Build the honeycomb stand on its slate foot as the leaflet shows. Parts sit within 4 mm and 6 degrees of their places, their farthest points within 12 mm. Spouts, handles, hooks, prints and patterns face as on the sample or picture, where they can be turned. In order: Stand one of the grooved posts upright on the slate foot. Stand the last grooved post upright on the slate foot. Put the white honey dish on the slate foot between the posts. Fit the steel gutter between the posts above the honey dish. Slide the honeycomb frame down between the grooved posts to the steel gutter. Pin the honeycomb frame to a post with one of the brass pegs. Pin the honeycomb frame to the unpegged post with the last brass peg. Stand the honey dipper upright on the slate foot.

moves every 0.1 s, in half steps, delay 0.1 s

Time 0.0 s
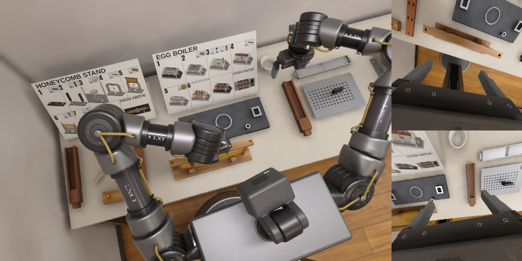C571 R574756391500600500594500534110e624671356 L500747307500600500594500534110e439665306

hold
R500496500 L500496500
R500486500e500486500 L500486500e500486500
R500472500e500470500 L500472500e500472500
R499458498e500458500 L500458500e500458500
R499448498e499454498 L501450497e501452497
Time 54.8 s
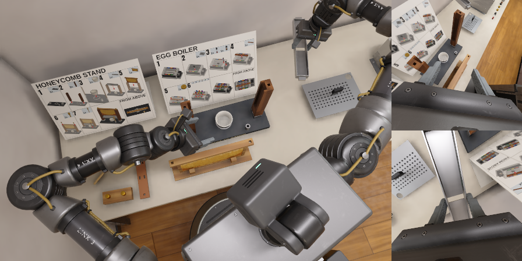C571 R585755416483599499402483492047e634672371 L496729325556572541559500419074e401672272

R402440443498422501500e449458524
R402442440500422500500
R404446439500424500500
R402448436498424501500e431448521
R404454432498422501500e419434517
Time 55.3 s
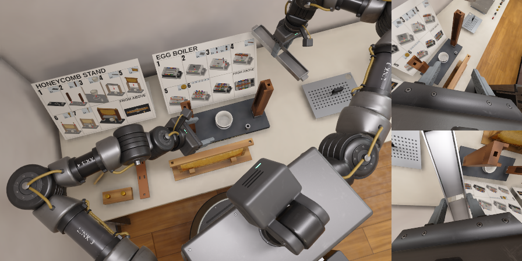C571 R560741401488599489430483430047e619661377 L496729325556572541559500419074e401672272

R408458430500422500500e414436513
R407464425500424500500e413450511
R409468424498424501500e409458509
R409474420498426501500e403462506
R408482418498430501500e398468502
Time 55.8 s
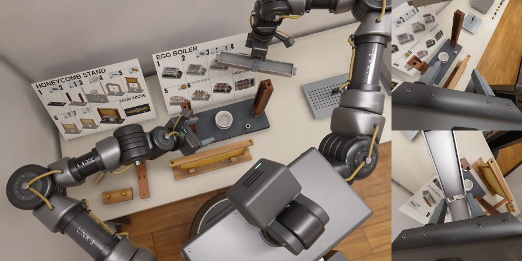C571 R536732382498599483491483402047e595648380 L496729325556572541559500419074e401672272

R411498416500442500500e397480500
R419512421500458500500e402492497
R437532435498474501500
R457548453498486501500
R479550478498494501500
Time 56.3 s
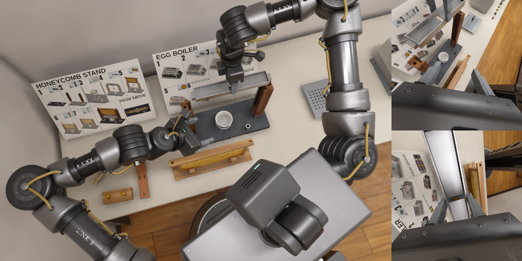C571 R517737364505599484525483405047e573648380 L496729325556572541559500419074e401672272

R492542491
R499524498
hold
R500498500
hold
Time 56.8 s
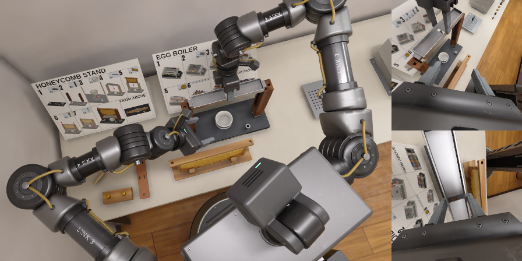C571 R516744363504598483526483405047e571652381 L496729325556572541559500419074e401672272

hold
hold
R500500500
R498504501
R498508501
R500510500
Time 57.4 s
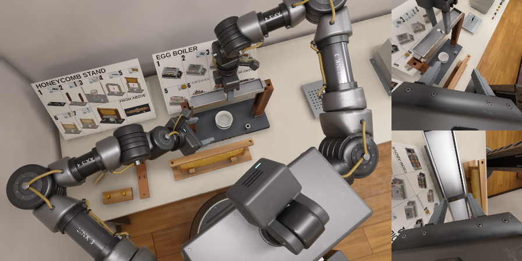C571 R516744364504598483526483405047e570652381 L496729325556572541559500419074e401673272

R500510500
R502510499
R502510499
hold
R500502500
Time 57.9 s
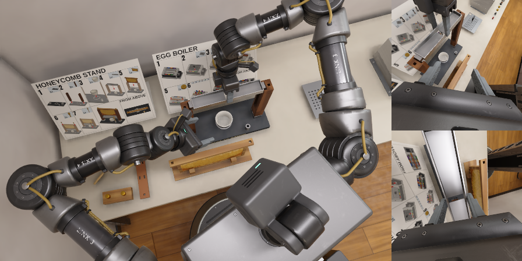C571 R516747364504598483526482405047e570654382 L496729325556572541559500419074e401673272

hold
hold
R500516500
R500540500
R499566498
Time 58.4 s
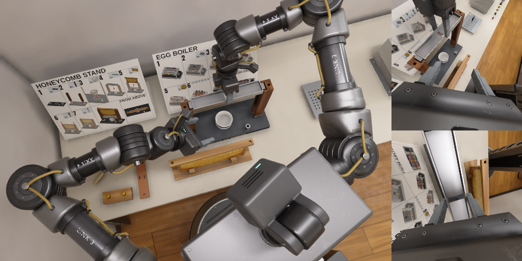C571 R516751364504598483526482405047e569657382 L496729325556572541559500419074e401673272

R500582500e482552509
R500594500e482560509
R500600500e481566507
R500602500e479572504
R500596500e482568502
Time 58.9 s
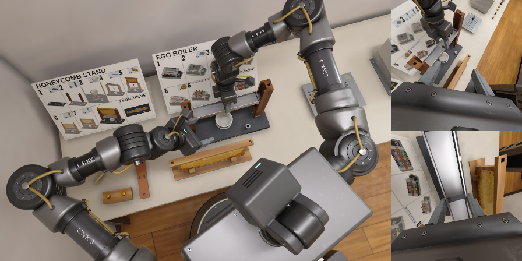C571 R516776364505598483526482405047e564673384 L496729325556572541559500419074e401672272

R502584499e484558501
R502570499
R500550500
R499536498
R499516498
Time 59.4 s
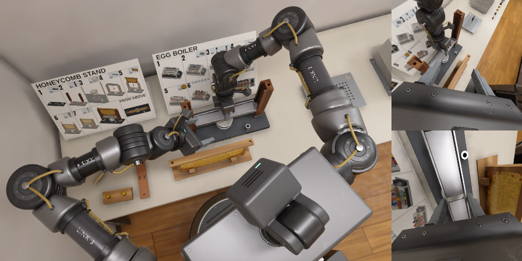C571 R516793364504598483526483405047e560685384 L496729325556572541559500419074e401673272

hold
hold
hold
R500498500
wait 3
R500500500500500500510
R500500500500500500509
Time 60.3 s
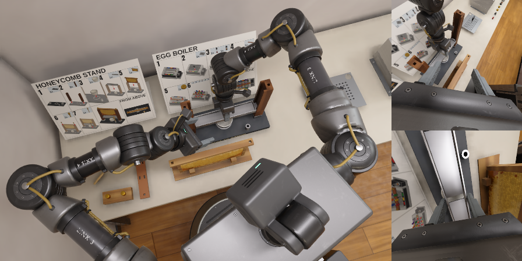C571 R516793364504598483526483405047e560686384 L496729325556572541559500419074e401672272

hold
hold
R500492500500500500514 L493500497
R500472500 L476504491498500501500
R495454496501508502500 L452508483495496508500
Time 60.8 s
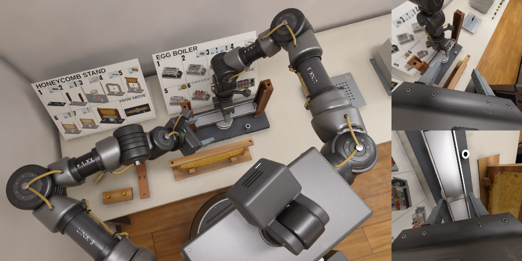C571 R516792364504598483526483405067e561684384 L495729325556572541559500419074e400673270

R484442482499528503500 L427514472489492516500
R470436469498550504500 L405520464481490526500
R458436455494568506500 L389524458472486534500
R449436447490578506500 L380524454466482537500e499432475
R447434444487580506500 L377524453465482538500e506436482
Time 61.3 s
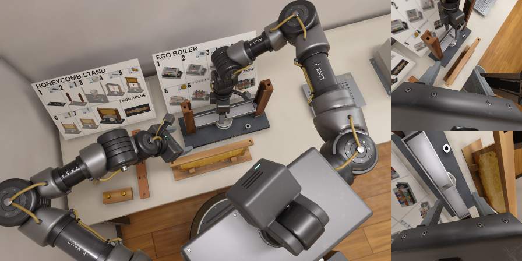C571 R509777357494598481489481402070e565678385 L473734317537587532565500424074e396662261

R444430443483582503500 L375524453463482539500e509448492
R444426443480580503500 L379522452464482536500e511460498
R442420444476580503500 L387518454465484531500e512464500
R443416446473580502500 L404514463472488524500e512462497
R444414450469578500500e490468495 L426512471482492516500e507470493
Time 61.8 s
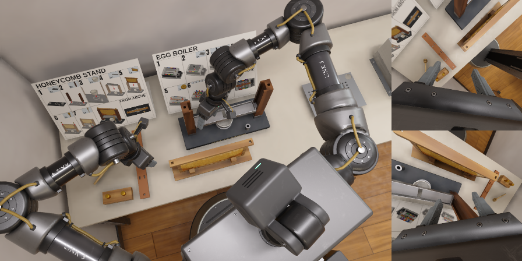C571 R495757342475594476430466438070e564673384 L442739305506600506576499435074e398651259

R441410454466576498500 L444508478490496511500
R442406458463572497500 L463506485496498505500
R440406464460572496500 L481504493
R442404470458572493500
R440402476454570491500
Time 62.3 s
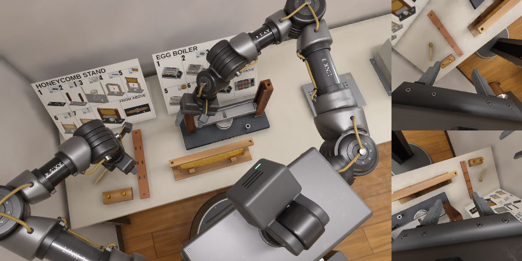C571 R479734332459586470409459507070e561666383 L432741301500600500578500437074e397650256

R442404482453566492500e488472491
R442412489452564490500
R443422491453558489500 L500498500
R450440491458548488500
R459458490463538490500
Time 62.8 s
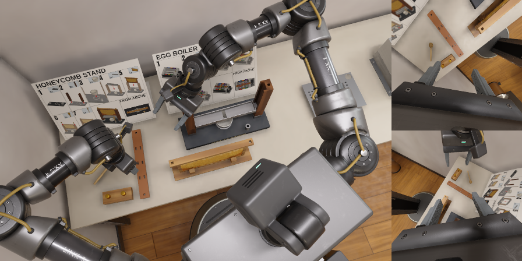C571 R464711328447576463428483567070e556661381 L432741301500600500578500437074e397650256

R470476490472528493500
R481488488482518494500
R490496492492510498500
hold
hold
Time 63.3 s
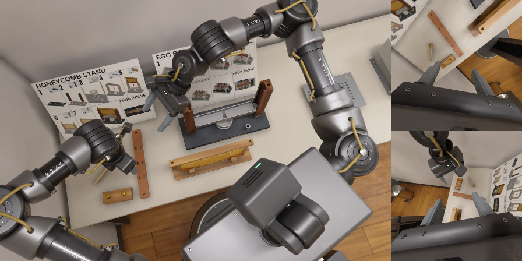C571 R458706325444572460442500581070e553662380 L432741301500600500578500437074e397650256

hold
B497500499
B487500493
R502498499 B472500484
B456501475
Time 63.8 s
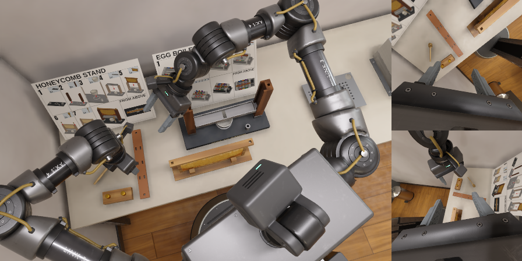C571 R461707324443572460443501582070e559662376 L435742300501600500577499436074e400650254

R514492489 B447502470
R517492485501500502500 L514492489 B444502468
B447501472
B457501478
B473500486
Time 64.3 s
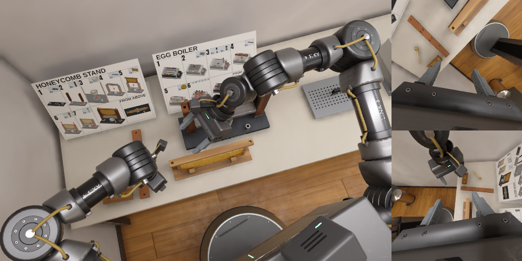C571 R488705306439572467452499588070e588662351 L459740286499600501570501428074e417650247

L486510511 B489500492
B500500490
R495504508 B502500476
R502500503 B501500459
R511496498 L509496499 B500500445
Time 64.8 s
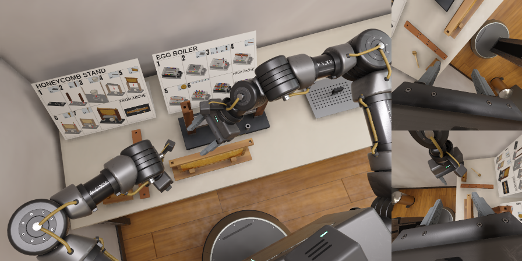C571 R493707311437572471458500591070e598662346 L463741292501600500564500424074e421650254

L511494498 B500500435
B499500428
R499502503 B499500425
B500500424
B501500429
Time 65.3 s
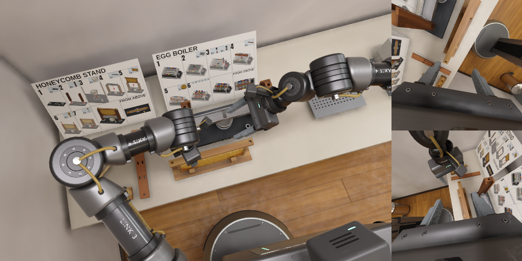C571 R522706323432572488482500598070e632663331 L488741313500600500543500410074e437650287

B500500437
B500500447
B500500460
L496500498 B500500476
R493500500
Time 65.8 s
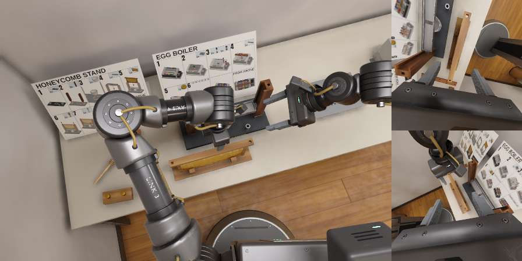C571 R543706328430572500500500600070e652663317 L507741323500600500527500404074e452650307

L493502500
L494500499
hold
hold
hold
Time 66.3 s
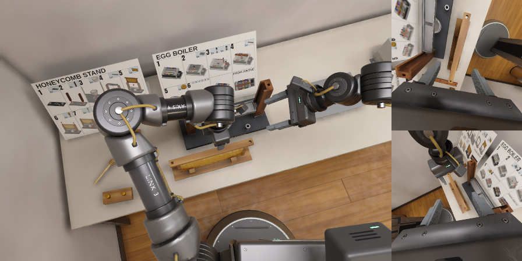C571 R542706328431572500500500600070e651662317 L506741323500600500527500404074e451650307

hold
hold
R498500501500512500500 L501522497500500500496
R499500503500524500500 L506544494
R501500506500538500500 L507552493
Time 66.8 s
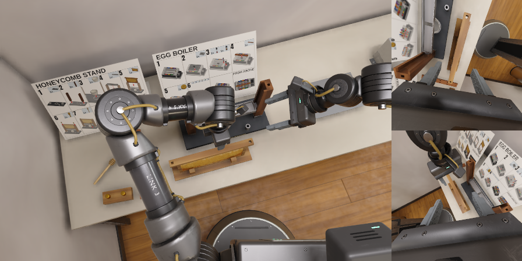C571 R542706328431572505508500600070e652662317 L507745323500600500527500404070e452653309

R504500510500546500500 L508544498500502500500
R502500508500548500500 L505526497
R501498506500544500500
R499498503500534500500 L499500498
R501500502500524500500
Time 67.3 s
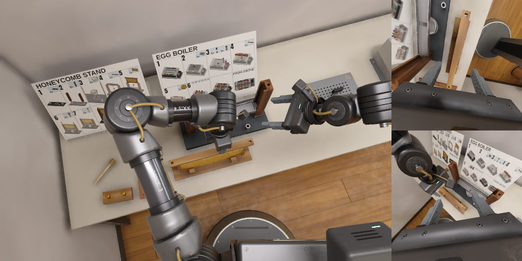C571 R543706330437572531544500590070e647657317 L508751322500600500526500403070e453657311

R501500502500514500500
hold
hold
hold
L491518496
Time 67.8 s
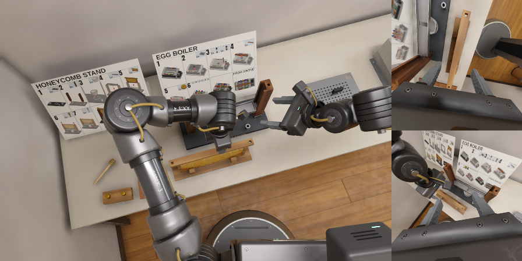C571 R543706330439572535550500587070e645655317 L508751322500600500526500403070e453657311

L482540494
L477566493
L476576496e486552504
L481584495e491556505
L488586496e497560507
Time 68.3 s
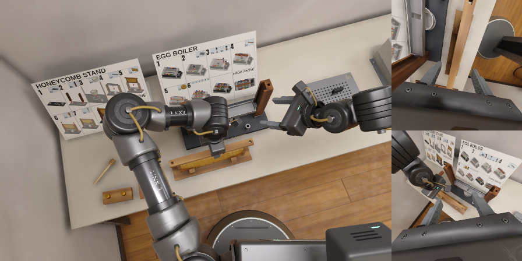C571 R543706330439572534550500587070e645655317 L503767321500600500526500403070e450669311

R502500499 L495582496
L499570498
L500554500
L500538500
L500518500
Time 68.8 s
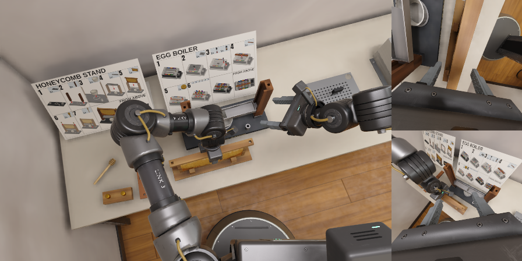C571 R543706330439572534550500587070e645655317 L502784321500600500526500403070e451682313

hold
L500500500
hold
L500500500500500500460
L500498500500500500460
L500498500500500500460
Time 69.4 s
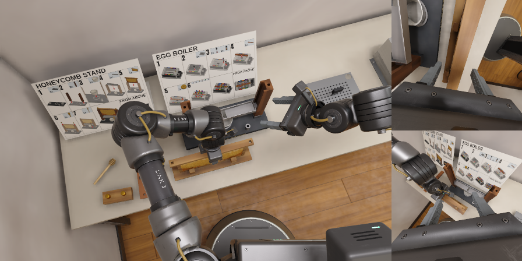C571 R543706330439572534550500587070e645655317 L502785321500600500526500403060e451682313

L500500500500500500460
L500500500500500500461
hold
L500496500
L500478500
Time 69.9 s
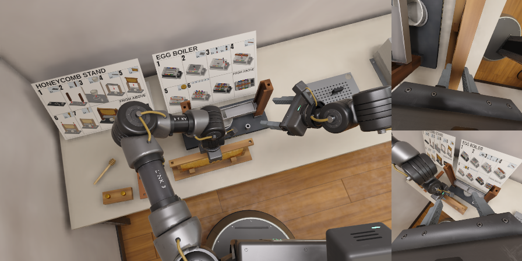C571 R543706330439572534550500587070e645655317 L502785321500600500526500403026e451682313

L500452500
L501418502e491436494
L500390500501500502500e496418490
L498374504499502506500e500406488
L496370509495504508500e508402486
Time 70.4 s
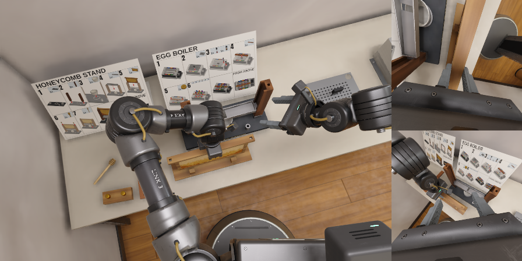C571 R543706331439572534550500587070e645655317 L501768321499600499526500403026e450667311

L504368510495502508500e517392482
L512368509497500507500e528382476
L523370511e533390473
L530372519501500502500e542396469
L536378539e552402470
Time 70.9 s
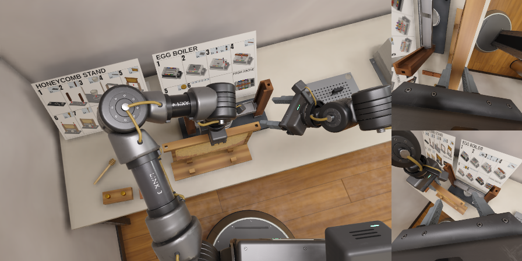C571 R543706331439572534550500587070e645655317 L504735324494600495525497403026e457640305

L537392560e557424479
L534408582503498498500e563450492
L528426600e568470503
L523440610504498495500e575484511
L521452611506498494500e578496516
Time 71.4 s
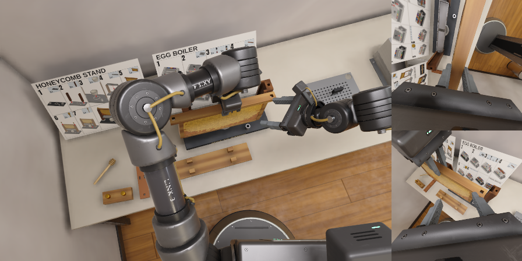C571 R543706330439572534550500587070e645655317 L512712343495600495526497403026e474628304

L519470599507500493500e568508519
L515488582509500495500e556516519
L508510551505500497500e532522518
L504524521e508522514
L499518503e496512505
